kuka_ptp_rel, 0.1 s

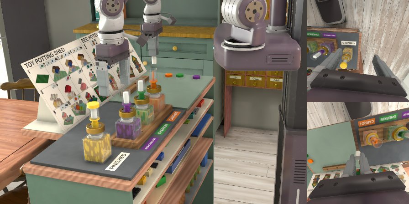R joints -7 14 35 105 -1 26 20, 391 -151 1107, 0 -1 -100, 21 98 -1, 17. L joints 30 23 22 93 0 41 -50, 414 393 1154, 1 0 -100, 34 94 0, 94. Torso joints 903. Base. Camera 120 1490 1534, 16 -92 -36, -99 -15 -4

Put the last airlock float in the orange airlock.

R: PTP_REL {A1 -3.35, A2 0.28, A3 -0.42, A4 -0.57, A5 0.00, A6 0.70, A7 3.36}
R: GRIP(10.8)
